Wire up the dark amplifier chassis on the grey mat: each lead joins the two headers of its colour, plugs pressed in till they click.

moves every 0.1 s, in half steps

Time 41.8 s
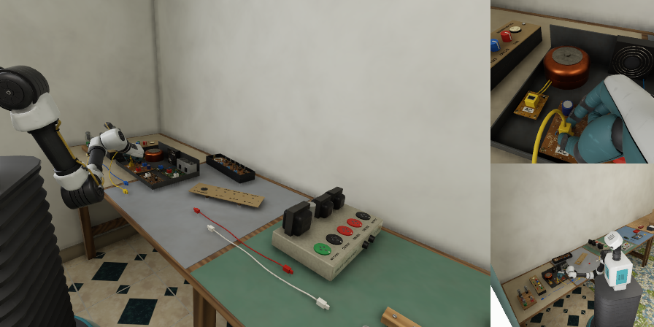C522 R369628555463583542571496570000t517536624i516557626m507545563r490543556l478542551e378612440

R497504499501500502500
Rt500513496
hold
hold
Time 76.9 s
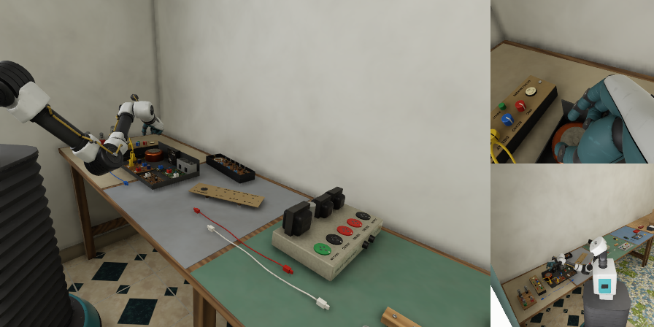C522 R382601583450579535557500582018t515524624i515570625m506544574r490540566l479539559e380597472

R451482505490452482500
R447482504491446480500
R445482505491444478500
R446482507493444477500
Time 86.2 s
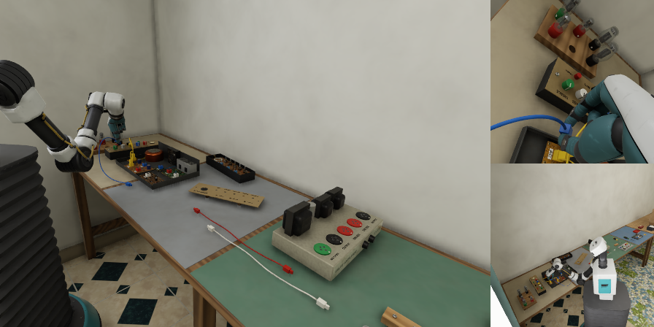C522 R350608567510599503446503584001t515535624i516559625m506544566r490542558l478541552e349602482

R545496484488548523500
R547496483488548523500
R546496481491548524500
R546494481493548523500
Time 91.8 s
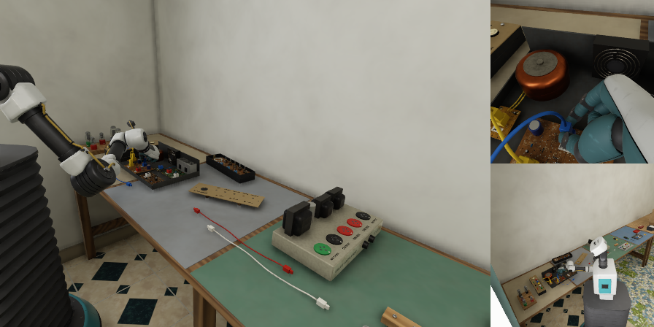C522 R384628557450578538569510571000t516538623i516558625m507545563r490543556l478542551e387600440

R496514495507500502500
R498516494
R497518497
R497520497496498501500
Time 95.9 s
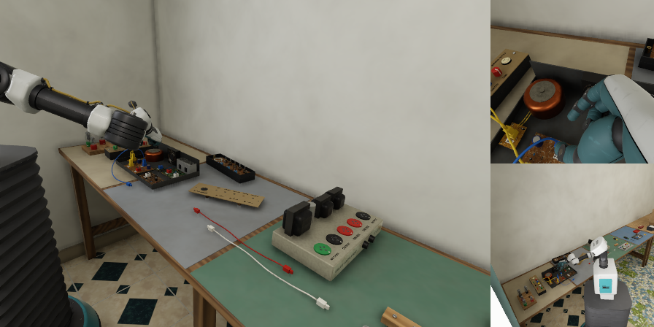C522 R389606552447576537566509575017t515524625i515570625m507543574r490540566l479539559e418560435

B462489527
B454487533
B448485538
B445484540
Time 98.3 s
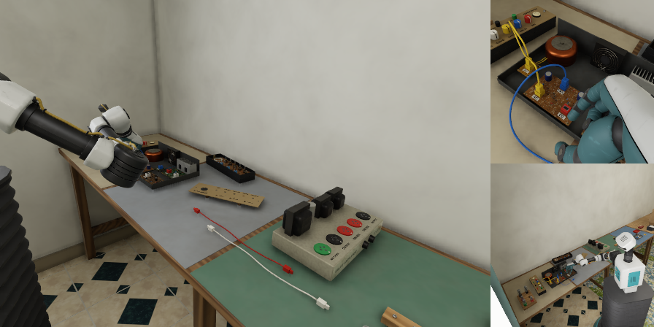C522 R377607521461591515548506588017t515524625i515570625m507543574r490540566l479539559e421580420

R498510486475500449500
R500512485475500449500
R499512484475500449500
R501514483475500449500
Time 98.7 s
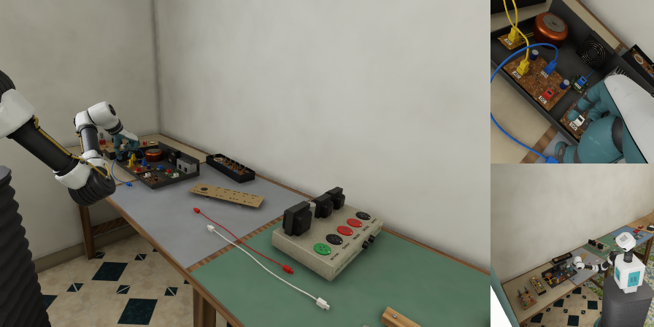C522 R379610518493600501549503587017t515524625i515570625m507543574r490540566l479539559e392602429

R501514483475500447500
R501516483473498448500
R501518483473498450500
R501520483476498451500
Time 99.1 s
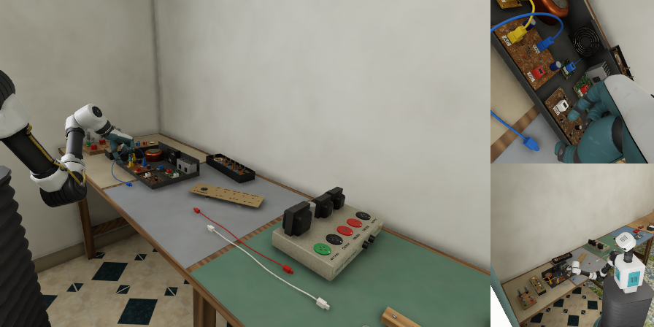C522 R380614514526595484549501587017t515524625i515570625m507543574r490540566l479539559e367608434

R500522485480498456500
R501532489484498469500
R502542493490500482500
R501534496
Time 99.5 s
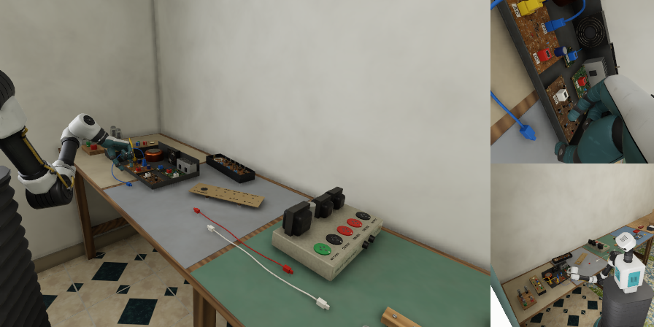C522 R381621512543587475549501587017t515524625i515570625m507543574r490540566l479539559e358609432

hold
hold
hold
hold
R497508499494502489500t500503500i500497500
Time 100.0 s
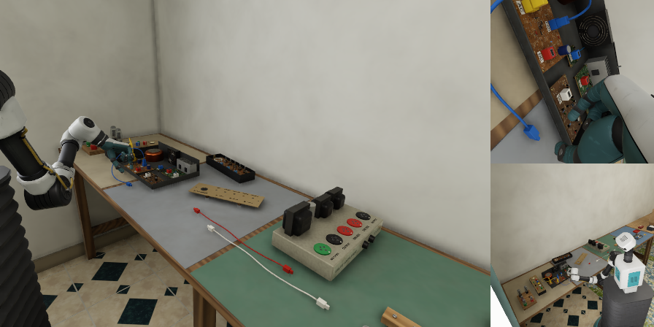C522 R381622512544587475549500587017t515524625i515570625m507543574r490540566l479539559e357610431

R497522499489506478500t500505499
R494540500481510466500t500502500i500497500
R492550501476512459500t500505499i500496499l500501500
R493554498475510462500t500499500i499500500
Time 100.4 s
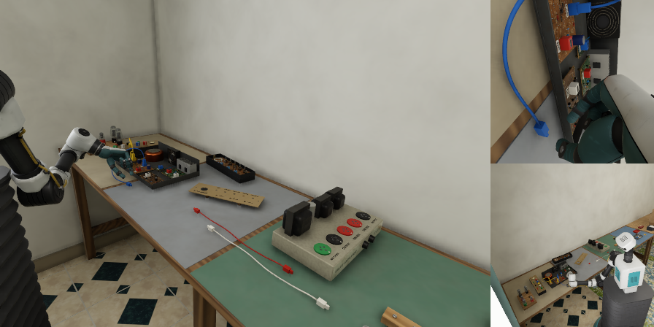C522 R381630512560570461555500584010t515529624i515565625m507543574r490540566l479539559e351609433

R497552497480506469500i500500501
R503542495488504483500i500501501l500500501
R505530494
R505514494
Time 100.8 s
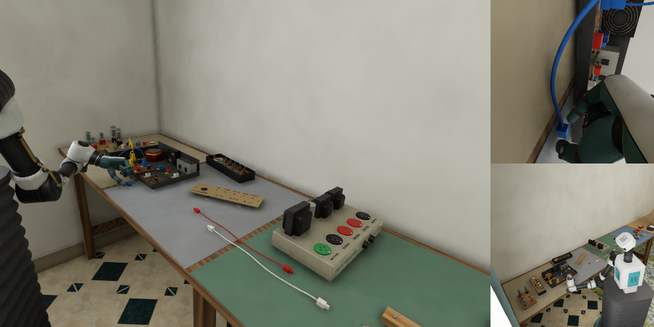C522 R382637511566560455557500582013t515527624i515567626m507543574r490540566l478539560e348608435

hold
hold
hold
Rt500505500i501493499
hold
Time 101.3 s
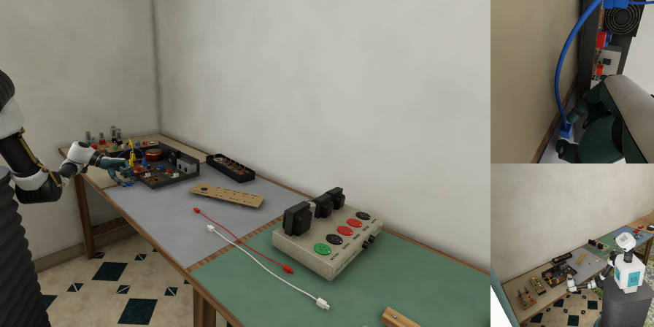C522 R382638511566560455557500582013t515527624i515566626m507543574r490540566l478539560e348608435

Ri500494500
R499496498t500504500i500496500
Ri500496500
Rt500504500i501495500
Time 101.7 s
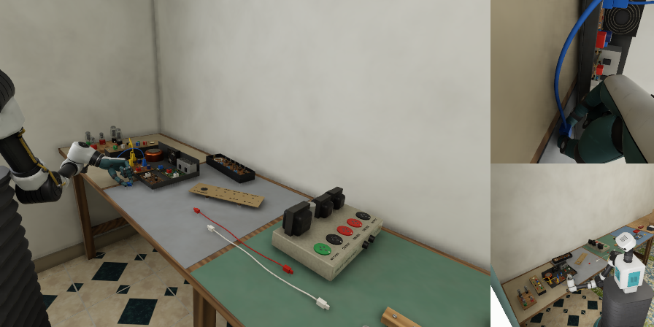C522 R382638511566560455556500583004t515533624i516559626m507543574r490540566l478539560e348608435

Rt499500500i500499500
Rt500506498i501494498m500500499r500500499l500500499
Rt501511496i502489495m500500497r500500497l501500497
Rt501514495i502487494
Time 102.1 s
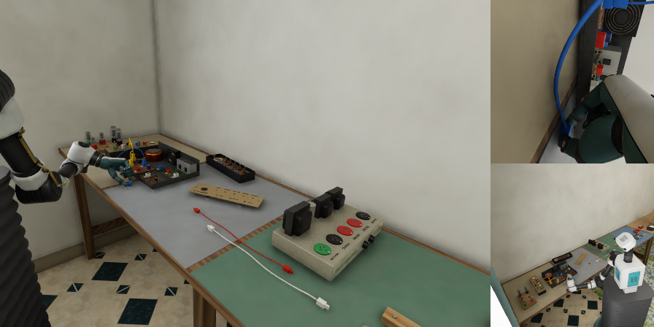C522 R382638511566560455556500583001t515534624i516557625m507543573r490540565l478539559e348608435

Ri502488495m500500497r500500497l501501497
Rt502513496i502487496m500500497r500500497l501500497
Rm500500497
Rm500500497r500500497l500500498
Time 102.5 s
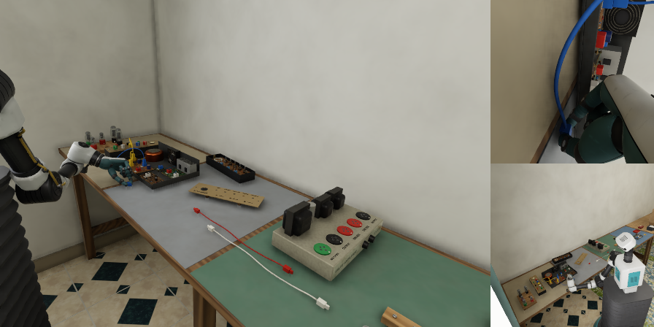C522 R382638511566560455556500583000t515535624i516556625m507544569r490540561l479539555e348608435

hold
Ri502487495m500500497r500501497l500500498
hold
R499492498m500500497r500501498l500501498
R499470498
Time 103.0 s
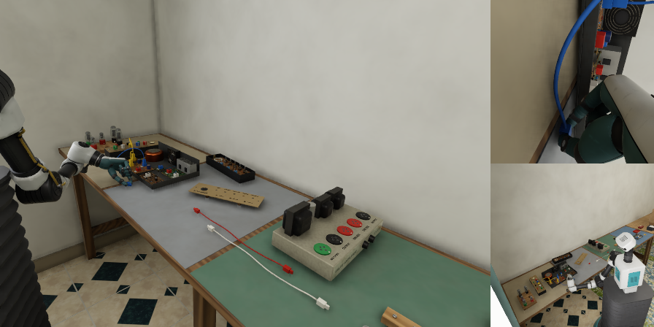C522 R382637511566560455556500583001t515534624i516556625m507544565r490541557l479540552e348608435

R501446502503500501500
R512432513513504515500m500501498r499501499l500501499
R525436526522506529500
R536446535529508539500
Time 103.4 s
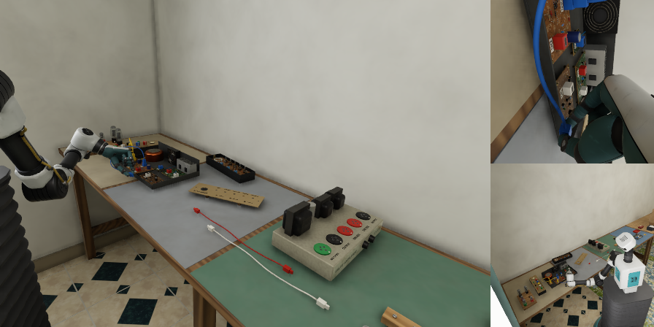C522 R385626515556572460559500581001t515534624i516556625m507545563r490542556l478541551e352607437

R539460538532508542500
R539466538535508543500
R539468538535506543500
R537468537536506541500
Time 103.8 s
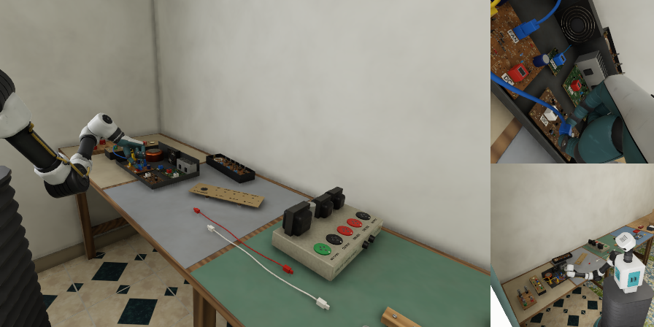C522 R391622523533591474562500578001t515534624i516556625m507545563r490542556l478541551e366604441

R539470536536508541500
R539472536536508541500
R539472538538508540500
R538474534538508540500
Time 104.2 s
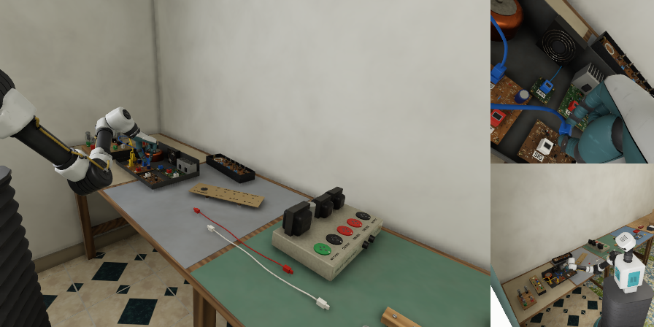C522 R398617533502600500567499574001t515534624i516556625m507545563r490542556l478541551e385599440

R538472534540508540500
R538474534540506540500
R537476537540506540500
R537476537539508538500
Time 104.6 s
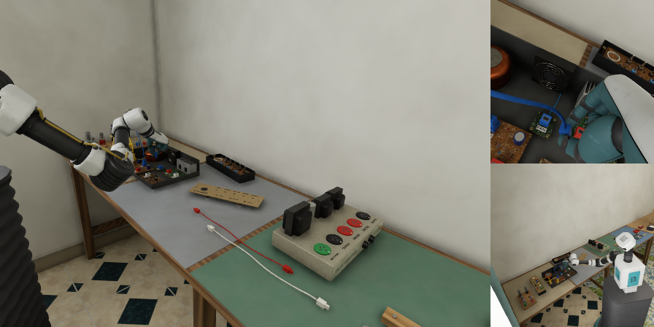C522 R405612541476594525571499571001t515534624i516556625m507545563r490542556l478541551e405591433

R536482535539508536500
R530508528534506529500
R523538520526504523500
R511556509514504512500
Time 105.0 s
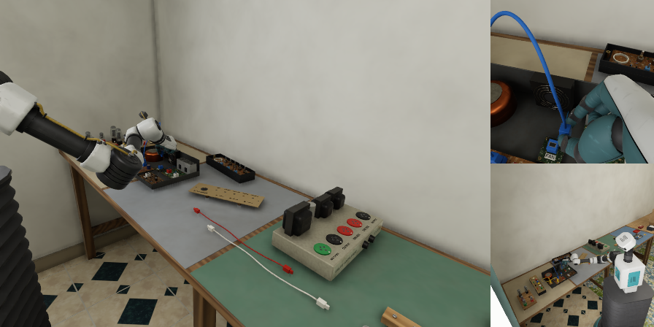C522 R410615547461581544574499568001t515534624i516556625m507545563r490542556l478541551e413586428

R503552503506502505500
R497532499
hold
hold
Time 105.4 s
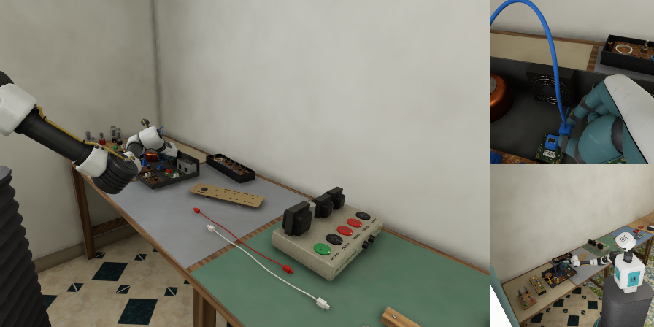C522 R410621547460580545574499567001t515534624i516556625m507545563r490542556l478541551e410589427

hold
R499498498
hold
hold
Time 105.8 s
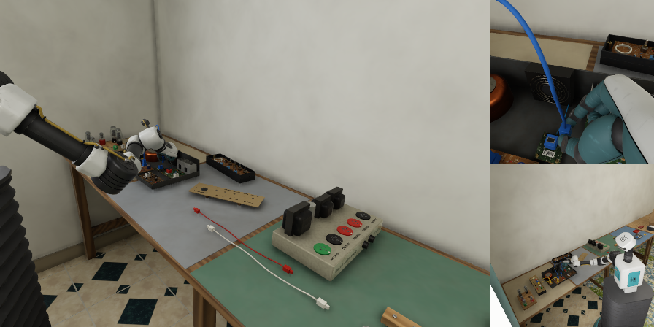C522 R410621547460580545574499567001t515534624i516556625m507545563r490542556l478541551e410589427

hold
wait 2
R491502505502498499500
R483508514501496497500
R478514522501496497500
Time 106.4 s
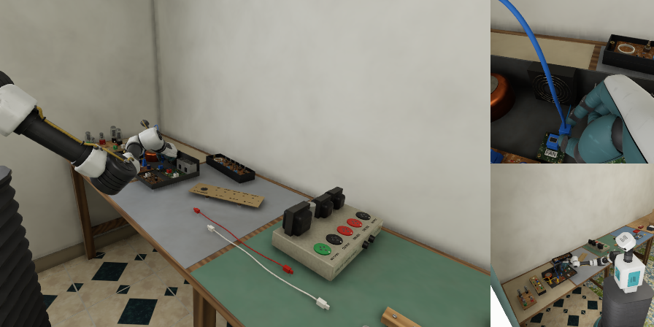C522 R409622549460580545573498568001t515534624i516556625m507545563r490542556l478541551e408591428

R474516523501496496500
R481516514
R491514505
R500508500
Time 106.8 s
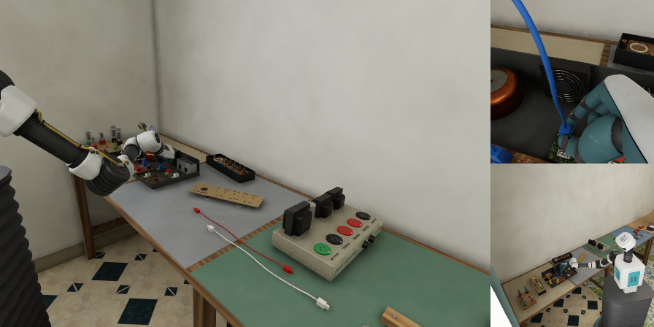C522 R406626552461581545572497569001t515534624i516556625m507545563r490542556l478541551e402594432

R499504498
R497502499
R497502499
R497504499499498498500
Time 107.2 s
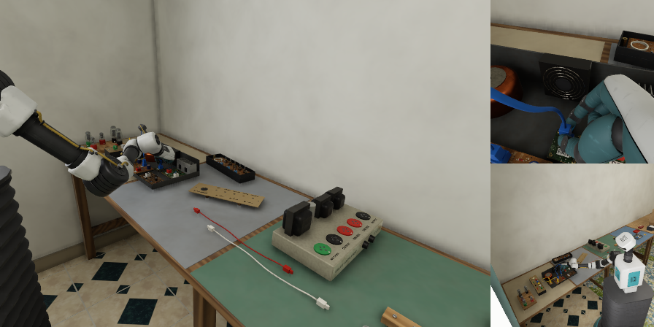C522 R406627552461580545572496569001t516534624i516556625m507545563r490542556l478541551e401595432

R497504499498498494500
R496506499495496491500
R496508499494496489500
R497506499496498495500
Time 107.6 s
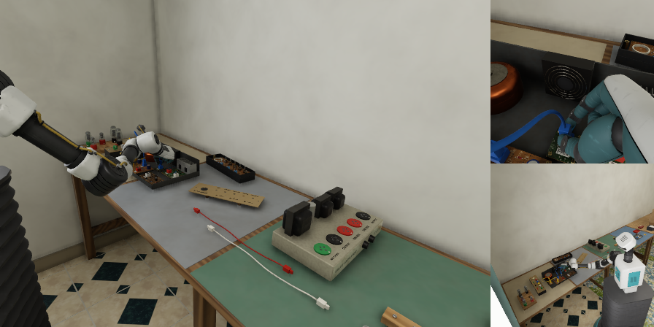C522 R405628552464583543570494571001t516534624i516556625m507545563r490542556l478541551e399595433

R499506498501502502500
R501506497
hold
R499506496
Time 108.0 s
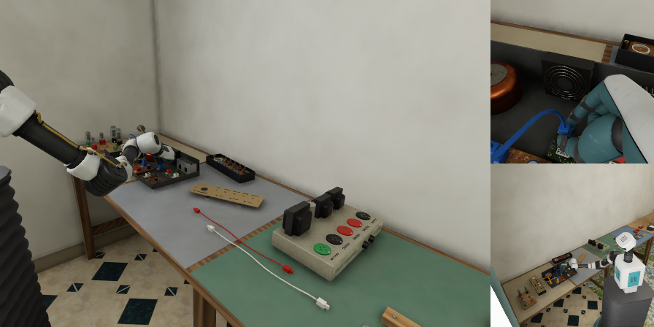C522 R406628552463582543571494571001t517534624i516556625m507545563r490542556l478541551e400595433

hold
hold
hold
hold
R499506496501500504500t502523491i504478490m500500501r500501500l500500501
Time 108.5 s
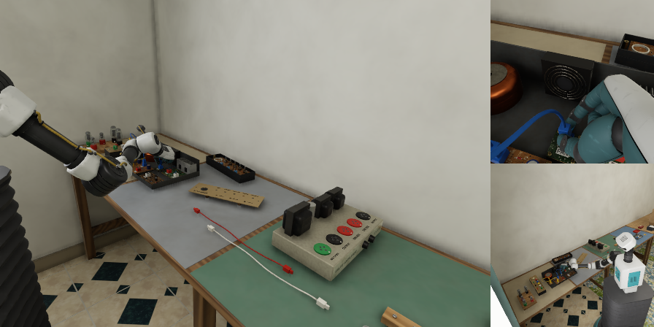C522 R406628552463582543571494571001t517534624i516556625m507545563r490542556l478541551e400595433

R499506496502500506500t504536482i507467480
R501506496504500507500t504538480i508464478
R501506496504502507500t504538480i508463477l501500499
R501508496504500507500m500500499
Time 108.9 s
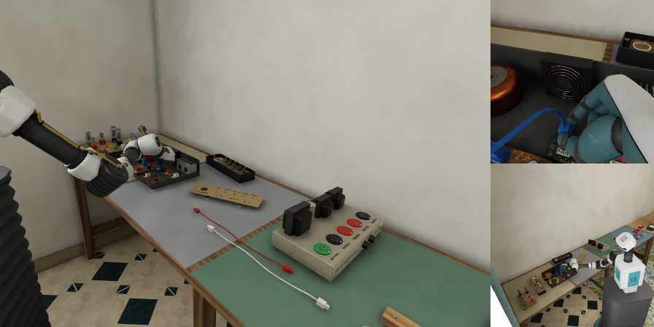C522 R406628552460579546571495570000t517536624i516556625m507545564r490543557l478542552e401595431

R499512496504500505500r500500499
R499516496
R499518496501500502500
R497520497
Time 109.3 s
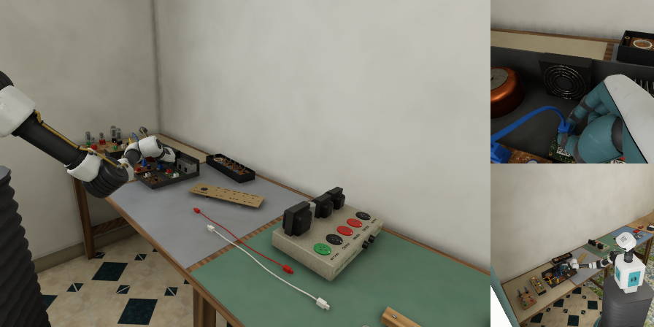C522 R406629552458577548571495571000t517536624i516556625m507545563r490543556l478541551e401595431

R497522497498498501500
R497524497
R497526497
R497528497496500499500
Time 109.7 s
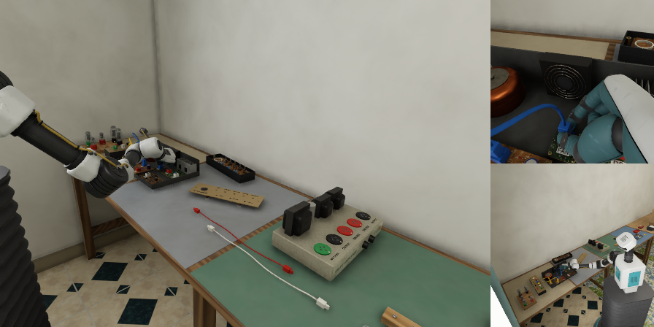C522 R406629552457576548570494571000t518536623i516556625m507545563r490543556l478541551e402595430

R495532497
R494534495
R494536495
R496536495494500502500
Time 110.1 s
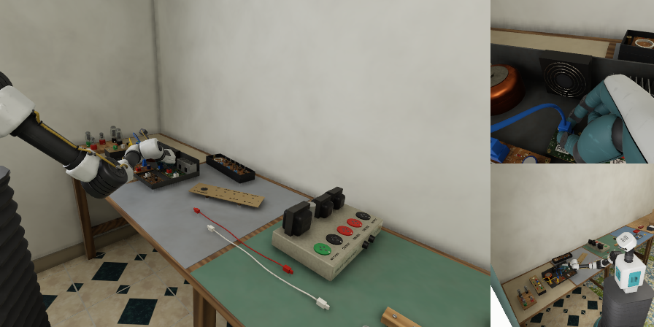C522 R406631552457577548569494572000t519537623i516556625m507545563r490543556l478541551e401595431

hold
hold
hold
hold
hold
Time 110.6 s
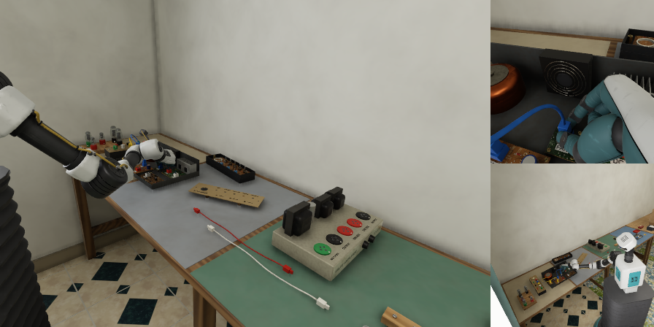C522 R406631552457576548569494572000t519537623i516556625m507545563r490543556l478541551e401595430

R497518497t500520492i504479491
R496508495t499500500i500499500
R498502494t500498500i500502500
R498496494t500496500i500504500
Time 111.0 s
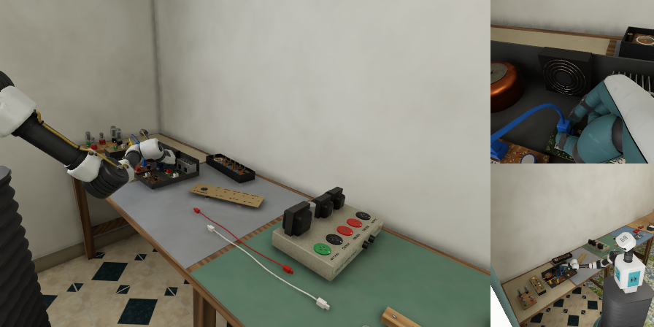C522 R406631551457577547569495572002t519535624i516559626m507545563r490543556l478541551e402595430

Rt499490500i500510499m500500502r500499502l500499501
R496490495t497487500i499512499m500497504r500497503l500498505
R499480492t497492501i499509500m499499507r500498506
R505468490i499503500m499500506r500499504
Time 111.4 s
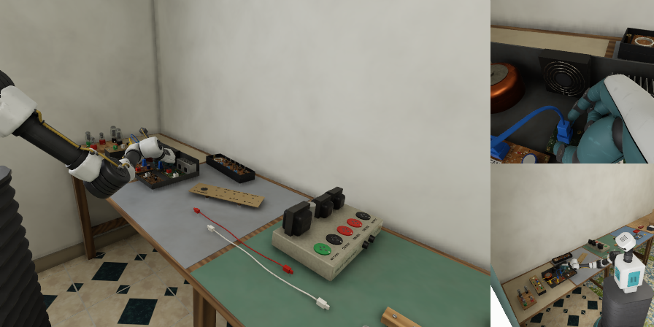C522 R406629551457577547569496572019t517523624i515571625m506543568r490540560l478539555e403594429

R514452485t498501500m500500506r500500503
R517436480t499501500m500500502r500500502l501500502
R521422474i500499500m500500502r500500502
R521412474m500500502r500500502
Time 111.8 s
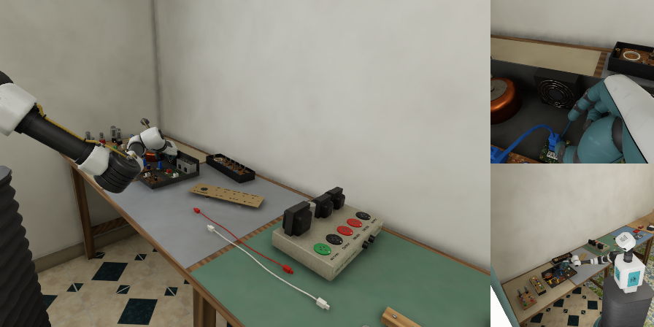C522 R410617547457577547570496572018t515524624i515570625m506543572r490540563l479539557e413587426

R521416474r500500502l500500502
R516428478r500500502
R508456485m500501501r500500502
Rl501500501
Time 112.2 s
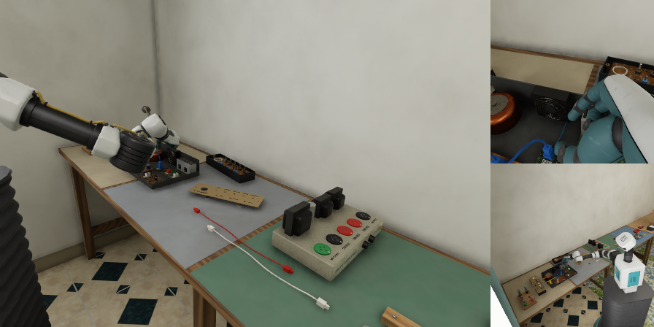C522 R413605544457577547569495572018t515524624i515570625m507543574r490540566l478539559e426571422

hold
hold
hold
B499499500
